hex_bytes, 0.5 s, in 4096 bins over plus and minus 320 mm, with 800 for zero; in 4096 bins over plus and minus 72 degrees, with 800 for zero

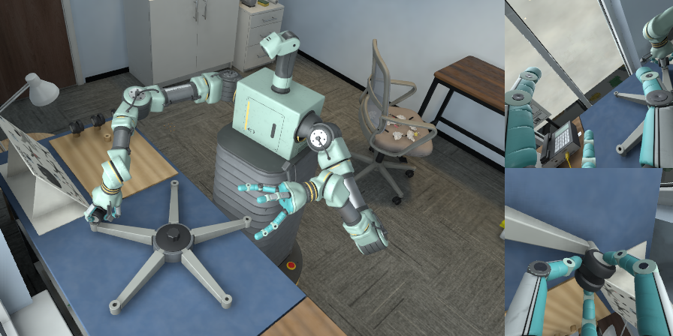R -382 1086 921, -33 94 7, -92 -34 18, 40, tips 0 -20 145, 28 15 145, -27 15 146. L 104 806 748, -91 8 -40, -40 4 92, 142, tips 0 82 147, 71 -41 147, -71 -41 147. Base. Camera 1172, 8 66 75, 99 -12 0

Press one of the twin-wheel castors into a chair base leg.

8007E484E8007FC7FED32800800800800800800800800800800800800800800800000800800800800800800800800800800800800
